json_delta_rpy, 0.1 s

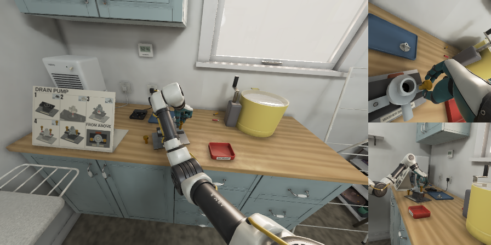R 616 -359 123, 0 1 -100, 50 -87 -1, 24, tips 14 27 125, 23 66 125, 6 65 125, -10 40 65, -21 39 59. Base. Head -32 28. Camera 121 -51 504, 69 -46 -55, -53 -85 5

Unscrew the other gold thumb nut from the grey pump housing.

{"arm": {"position": {"x": 0.5, "y": -0.2, "z": 0.2}, "rotation": {"roll": 0.0, "pitch": -0.2, "yaw": -3.2}, "grip": 0.08, "thumb": {"thumb_x": 0.7, "thumb_y": 2.3, "thumb_z": -0.8}, "middle": {"middle_x": -0.1, "middle_y": -0.9, "middle_z": -0.4}}}
